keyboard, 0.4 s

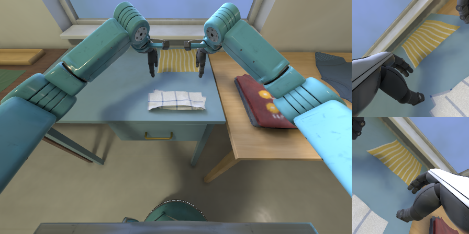R 104 317 484, 0 100 0, 1 0 100, 58, tips 15 11 125, 21 83 125, 4 83 125. L -96 316 486, 0 100 0, -1 0 -100, 58, tips 15 -10 125, 21 -83 126, 4 -83 126. Base. Head 0 54. Camera 1209, 0 81 58, 100 0 0

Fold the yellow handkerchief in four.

L> x1 B 9 0 0.0
